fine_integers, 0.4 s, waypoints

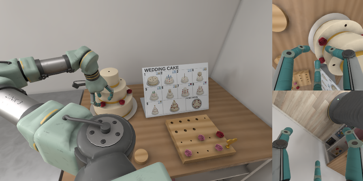R 385 -351 358, 0 0 -100, 0 100 0, 142, tips 0 -82 147, 71 41 147, -71 41 147. L 60 608 181, 12 14 -98, -31 95 9, 49, tips 0 33 146, 28 -16 147, -28 -17 147. Base. Head 70 37. Camera 51 82 610, 27 75 -60, 94 -34 0
38468,-35143,35775,-16,-31413,-16,14210,0,-8182,14668,7070,4080,14674,-7071,4081,14673,5950,60847,18117,-4597,29564,1749,4928,0,3261,14642,2828,-1620,14667,-2825,-1651,14652,0,0,0,12227,6454

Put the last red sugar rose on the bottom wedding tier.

38537,-35137,35791,-19,-31406,-7,14210,0,-8180,14669,7068,4079,14675,-7068,4079,14675,18764,51691,19493,-2779,29725,1573,5019,0,3237,14640,2875,-1631,14663,-2809,-1655,14648,16,6,0,12208,6457
